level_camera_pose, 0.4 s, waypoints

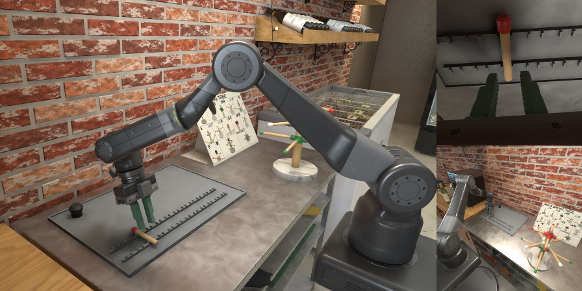R -174 507 737, 27 95 -18, 56 0 83, 26. Base. Camera 577, 2 35 94, 100 -5 0
R456627434527595482556500583026 B500500500

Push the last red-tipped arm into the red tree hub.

R456628434527594481559500581026
